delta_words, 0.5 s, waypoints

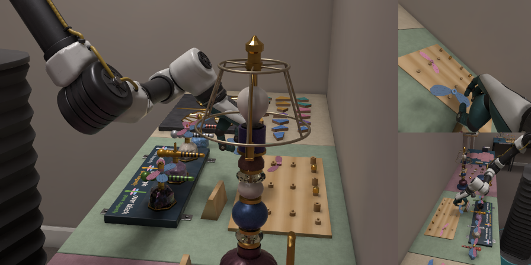R 89 434 1200, 0 100 0, 100 0 -5, 8, tips 18 30 107, 18 62 108, 6 44 64, -10 42 58, -22 41 52. Base. Camera 526, 0 30 95, 100 0 0

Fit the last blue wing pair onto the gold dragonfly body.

R left 37 up 21 away 27 ccw 35 close 8t500502498i500495497m500500500r500499501l500499501 B500500500
